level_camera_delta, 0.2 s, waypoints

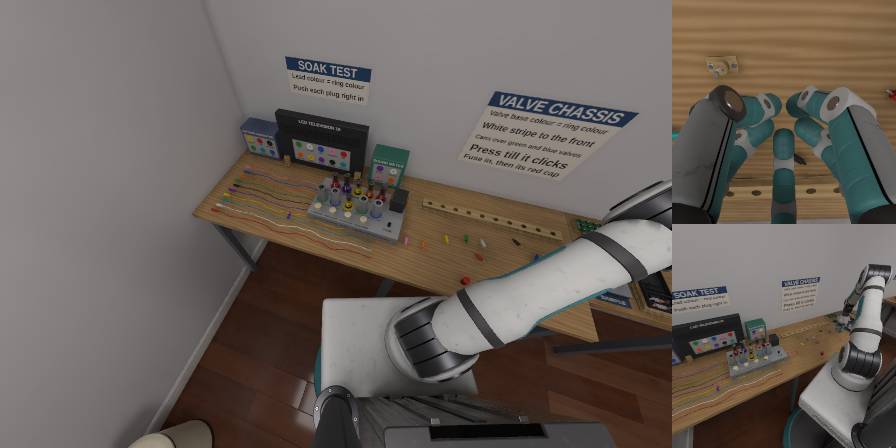R 738 731 283, -1 100 1, -26 -1 97, 18, tips 0 -17 147, 16 -5 147, 10 14 147, -10 13 147, -16 -5 146. Base. Camera 858, 0 84 55, 100 0 0

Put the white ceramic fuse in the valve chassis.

R541506483500499499501t500500499i500500500m500500500r500500500l500500500 B500500500
